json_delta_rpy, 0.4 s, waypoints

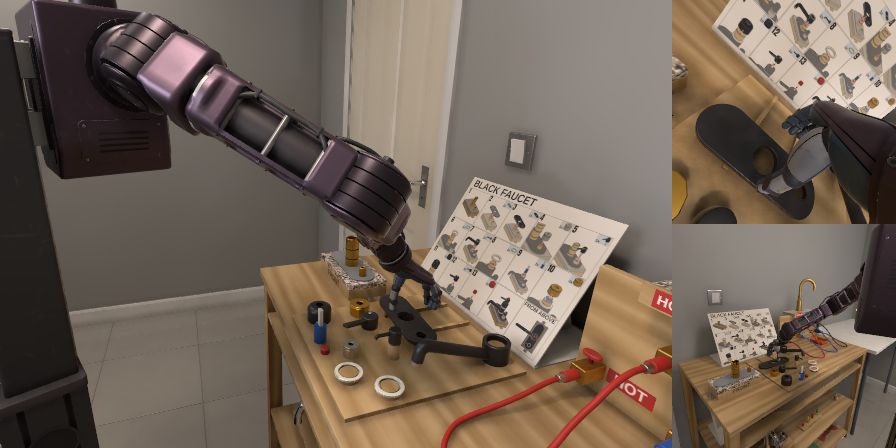R 506 -274 54, 0 0 -100, 93 -37 0, 71, tips 13 -2 104, 18 81 105, 3 81 106, -10 82 102, -23 82 89. Base. Camera -127 -720 474, 64 70 -31, 74 -67 3

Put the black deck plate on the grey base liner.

{"arm": {"position": {"x": -0.7, "y": 0.6, "z": -5.5}, "rotation": {"roll": -0.3, "pitch": -0.1, "yaw": 0.0}, "thumb": {"thumb_x": 0.0, "thumb_y": -0.6, "thumb_z": 0.2}, "middle": {"middle_x": 0.0, "middle_y": 0.4, "middle_z": 0.0}, "ring": {"ring_x": 0.0, "ring_y": -0.6, "ring_z": 0.0}, "little": {"little_x": 0.0, "little_y": 0.1, "little_z": 0.0}}, "base": {"forward": 0.1, "left": 0.1, "turn_left": 0.1}}
